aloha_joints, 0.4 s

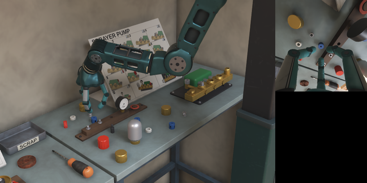R joints -36 16 85 -23 -68 -144, 468 229 70, 0 0 -100, -100 -3 0, 34, tips 0 -25 152, 22 13 153, -22 13 152. Torso joints 811. Base. Camera -550 897 707, 68 -59 -44, -67 -74 -3
[-0.622, 0.276, 1.482, -0.398, -1.183, -2.511, 0.23, 0.000, -0.025, 0.152, 0.022, 0.013, 0.153, -0.022, 0.013, 0.152, 0.811, 0.000, 0.000, 0.000]

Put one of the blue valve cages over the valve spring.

[-0.622, 0.272, 1.459, -0.403, -1.152, -2.497, 0.23, 0.000, -0.025, 0.152, 0.021, 0.013, 0.153, -0.022, 0.013, 0.152, 0.811, 0.000, 0.000, 0.000]
